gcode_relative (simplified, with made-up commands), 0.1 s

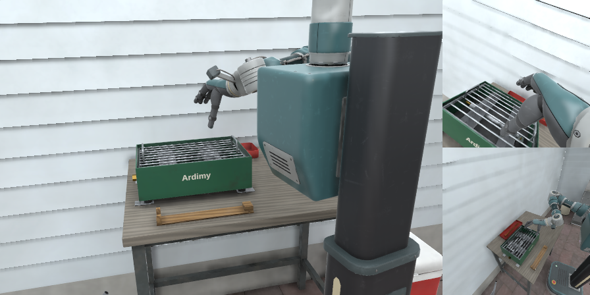R 466 93 1054, 43 30 -85, 90 -2 44, 96, tips 15 -12 123, 21 104 125, 4 106 125, -13 106 122, -27 101 104. Base. Camera -483 444 1284, 87 -37 -32, -40 -92 -3

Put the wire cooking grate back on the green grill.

G91 G1 X0.0 Y0.0 Z0.0 A0.0 B-0.2 C0.3 S96.0
